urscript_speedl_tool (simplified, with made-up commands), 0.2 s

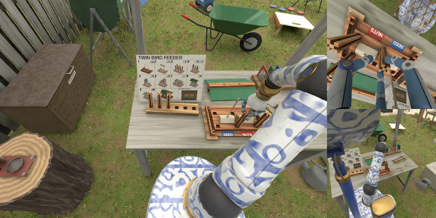R 435 639 428, 1 100 2, -100 1 3, 30, tips 0 -30 147, 18 7 147, -19 8 148. Base. Head 0 54. Camera 1593, 0 81 59, 100 0 0

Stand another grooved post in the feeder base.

speedl(in_tool([0.000, 0.000, 0.000, 0.00, 0.00, 0.00]), a=5)
rq_move(184)
set_thumb([0.000, -0.009, 0.000])
set_index([0.029, 0.019, 0.004])
set_middle([-0.024, 0.019, 0.004])
set_base([0.000, 0.000, 0.00])
set_head([0.00, 0.00])
